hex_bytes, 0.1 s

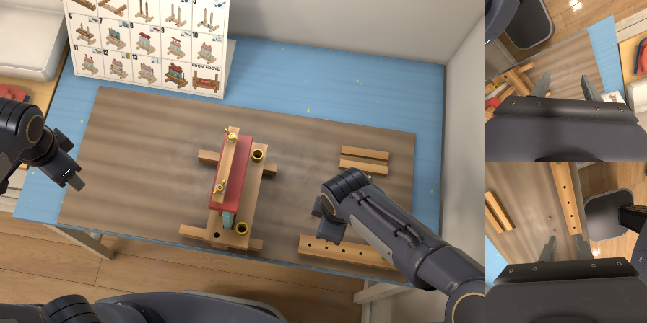R 174 994 229, 3 100 -1, -35 0 -94, 38. L -344 857 296, 0 100 -1, -77 0 64, 60. Base. Camera 1166, -1 94 35, 100 1 0

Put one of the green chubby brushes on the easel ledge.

8E07D881D7EB8C4893A85800800800800800800751800800800
